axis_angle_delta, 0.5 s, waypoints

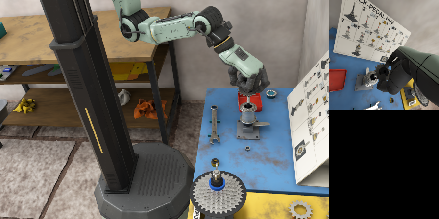R 540 -268 1004, 0 0 -100, 87 -50 0, 15, tips 23 32 129, 23 79 131, 8 54 76, -14 51 68. Base. Camera 490 -1179 1679, -20 76 -62, 98 14 -14

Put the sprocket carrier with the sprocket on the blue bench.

position: -2.5 -12.2 0.1; rotation: 0.02 0.04 -1.00 11.4; gripper: 0.1; thumb: 0.1 1.6 -0.7; index: 0.3 -1.7 -0.9; middle: 0.0 0.0 0.0; ring: 0.0 0.0 0.0
base: 0.0 0.0 0.0
